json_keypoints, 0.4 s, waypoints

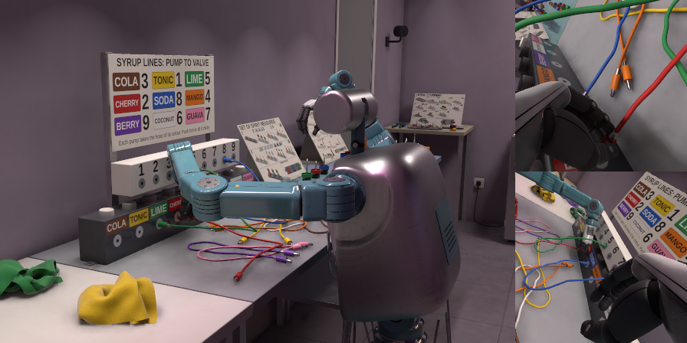R 424 -368 288, 9 17 -98, 57 80 19, 24, tips 15 27 124, 24 67 125, 6 66 125. L 647 90 61, 27 13 -95, 0 99 13, 9, tips 15 -35 124, 25 -59 125, 6 -59 125. Base. Camera -332 1569 520, 44 -88 -18, -90 -44 0
{"right": {"points": [414.0, -388.7, 405.6, 411.5, -385.8, 283.6, 436.8, -350.7, 291.9], "thumb": [15.1, 27.4, 124.4], "index": [23.5, 66.5, 125.2], "middle": [6.2, 66.4, 125.5]}, "left": {"points": [613.9, 74.5, 175.3, 647.0, 104.4, 62.9, 646.9, 75.5, 59.0], "thumb": [15.0, -34.8, 124.1], "index": [24.5, -58.8, 125.2], "middle": [5.8, -59.2, 125.2]}, "base": [0.0, 0.0, 0.000]}

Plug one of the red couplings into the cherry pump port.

{"right": {"points": [414.1, -388.7, 405.5, 411.6, -385.9, 283.5, 437.1, -350.6, 291.9], "thumb": [15.3, 27.0, 124.5], "index": [23.5, 66.4, 126.0], "middle": [6.2, 66.6, 125.6]}, "left": {"points": [618.4, 77.1, 176.3, 651.7, 102.1, 63.3, 651.4, 82.3, 60.6], "thumb": [19.1, -62.9, 112.0], "index": [20.9, -44.4, 119.3], "middle": [5.6, -45.3, 118.2]}, "base": [0.0, 0.2, 0.000]}
